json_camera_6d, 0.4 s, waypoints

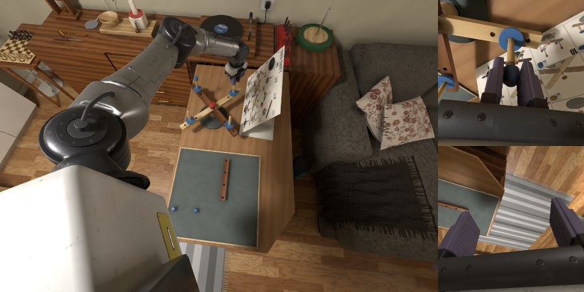R 455 270 315, 0 38 92, 41 84 -35, 94. L 80 -336 893, 0 38 92, 80 -56 23, 21. Base. Head 66 68. Camera 907, 0 -38 -92
{"right": {"position": [0.455, 0.270, 0.315], "rotation": [0.913, -0.378, 0.154, 0.408, 0.844, -0.348], "gripper": 0.094}, "left": {"position": [0.080, -0.336, 0.893], "rotation": [-0.606, -0.735, 0.304, 0.795, -0.559, 0.234], "gripper": 0.021}, "base": [0.000, 0.000, 0.000], "head": [1.151, 1.181]}

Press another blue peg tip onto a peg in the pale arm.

{"right": {"position": [0.455, 0.270, 0.315], "rotation": [0.913, -0.378, 0.154, 0.408, 0.844, -0.348], "gripper": 0.094}, "left": {"position": [0.080, -0.330, 0.906], "rotation": [-0.606, -0.736, 0.302, 0.795, -0.560, 0.231], "gripper": 0.000}, "base": [0.000, 0.000, 0.000], "head": [1.149, 1.181]}
